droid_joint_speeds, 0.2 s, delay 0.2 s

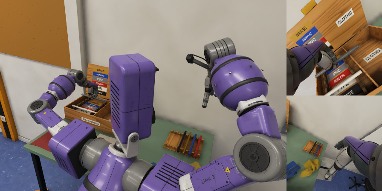R joints 34 140 52 94 -52 90 -139, 375 -189 458, 0 0 -100, 100 0 0, 96, tips 15 -12 123, 21 106 124, 4 106 125, -13 107 122. L joints 135 88 -84 81 91 -67 -5, 511 556 157, 7 0 -100, -100 -4 -7, 7, tips 15 -36 124, 21 -58 125, 4 -57 125, -12 -56 122. Torso joints 330. Base. Camera -312 -315 787, 76 46 -46, 54 -84 6

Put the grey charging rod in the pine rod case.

[0.00, 0.00, 0.00, 0.00, 0.00, 0.00, 0.00, 0.00, 0.000, 0.000, 0.000, 0.000, 0.000, 0.000, 0.000, 0.000, 0.000, 0.000, 0.000, 0.000, -0.20, 0.01, -0.07, -0.13, 0.10, 0.28, -0.11, 1.00, 0.000, 0.000, 0.000, 0.000, 0.000, 0.000, 0.000, 0.000, 0.000, 0.000, 0.000, 0.000, 0.000, 0.000, 0.000, 0.00]
